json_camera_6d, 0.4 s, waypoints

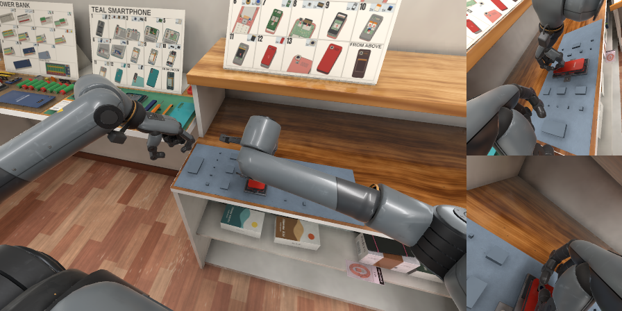R 81 19 654, 0 71 71, 36 -66 66, 0, tips 17 34 108, 25 56 110, 6 44 70, -13 41 63. L -165 -6 565, -1 70 71, -86 36 -37, 25, tips 17 -18 108, 27 -75 109, 6 -44 75, -13 -40 67. Base. Camera 506, 0 -70 -71
{"right": {"position": [0.081, 0.019, 0.654], "rotation": [-0.932, -0.259, 0.255, 0.363, -0.656, 0.661], "gripper": 0.000, "thumb": [0.017, 0.034, 0.108], "index": [0.025, 0.056, 0.110], "middle": [0.006, 0.044, 0.070], "ring": [-0.013, 0.041, 0.063]}, "left": {"position": [-0.165, -0.006, 0.565], "rotation": [0.517, 0.609, -0.601, -0.856, 0.363, -0.368], "gripper": 0.025, "thumb": [0.017, -0.018, 0.108], "index": [0.027, -0.075, 0.109], "middle": [0.006, -0.044, 0.075], "ring": [-0.013, -0.040, 0.067]}, "base": [0.000, 0.000, 0.000]}

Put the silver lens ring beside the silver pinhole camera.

{"right": {"position": [0.081, 0.021, 0.657], "rotation": [-0.935, -0.256, 0.247, 0.356, -0.660, 0.661], "gripper": 0.000, "thumb": [0.017, 0.036, 0.108], "index": [0.025, 0.053, 0.109], "middle": [0.006, 0.044, 0.071], "ring": [-0.013, 0.041, 0.063]}, "left": {"position": [-0.165, -0.006, 0.565], "rotation": [0.525, 0.609, -0.595, -0.851, 0.374, -0.368], "gripper": 0.025, "thumb": [0.017, -0.018, 0.108], "index": [0.026, -0.075, 0.109], "middle": [0.006, -0.044, 0.074], "ring": [-0.013, -0.040, 0.066]}, "base": [0.000, 0.000, 0.001]}
